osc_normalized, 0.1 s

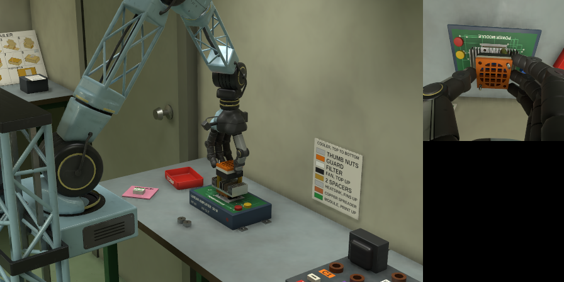R 643 102 165, 1 0 -100, 6 100 0, 57, tips 0 -41 176, 30 39 178, 0 39 178, -30 39 178. Camera -611 -1433 896, 58 75 -32, 79 -61 0

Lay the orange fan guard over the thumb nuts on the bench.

[0.000, 0.000, 0.000, 0.000, 0.000, 0.000, 0.45, 0.000, 0.020, -0.005, 0.000, -0.015, -0.002, 0.000, -0.012, -0.002, 0.000, -0.015, -0.002]
